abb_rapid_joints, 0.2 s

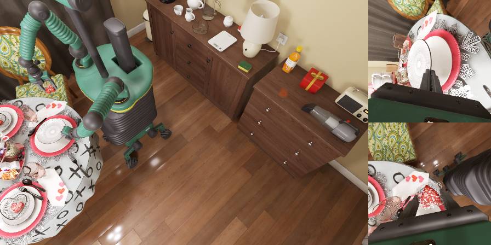R joints 18 7 11 136 -2 37 -71, 350 -233 202, 0 0 -100, -91 40 0, 62. L joints 45 64 40 128 119 20 -116, 470 46 81, 40 -69 -61, -31 52 -80, 4. Torso joints 686. Base. Camera 317 1046 1436, -32 -33 -89, -72 69 0
T_ROB_R: MoveAbsJ [18.0,7.1,11.3,135.9,-2.2,36.8,-71.2], vmax, fine, tool0;
T_ROB_R: g_MoveTo 62.5;
T_ROB_L: MoveAbsJ [44.7,64.4,39.8,127.5,119.0,19.9,-115.8], vmax, fine, tool0;
T_ROB_L: g_MoveTo 3.7;
Set_torso [686.0];
Set_base [0.0,0.0,0.0];

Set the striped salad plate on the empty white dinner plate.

T_ROB_R: MoveAbsJ [18.0,7.1,11.4,136.1,-2.2,36.7,-71.1], vmax, fine, tool0;
T_ROB_R: g_MoveTo 62.0;
T_ROB_L: MoveAbsJ [36.1,69.0,35.8,122.1,125.6,23.4,-120.3], vmax, fine, tool0;
T_ROB_L: g_MoveTo 0.0;
Set_torso [687.4];
Set_base [0.0,-0.1,0.0];
